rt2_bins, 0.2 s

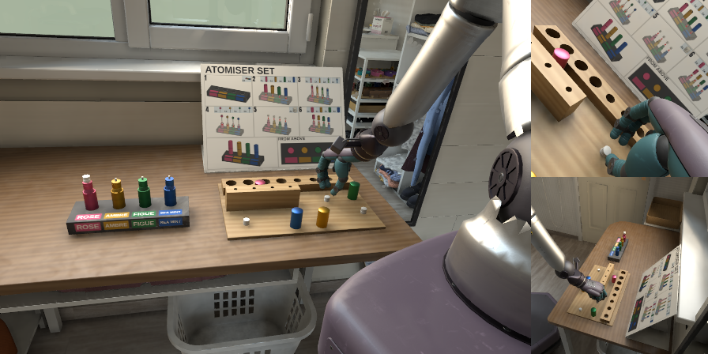R 551 -194 49, 7 0 -100, 100 0 7, 18, tips 15 31 123, 24 64 124, 7 63 124, -10 40 64, -22 40 58. Camera -31 339 479, 76 -45 -47, -48 -87 7

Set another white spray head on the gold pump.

0 127 128 117 128 128 128 214 127 126 128 128 130 128 128 130 128 128 128 129 128 128 128
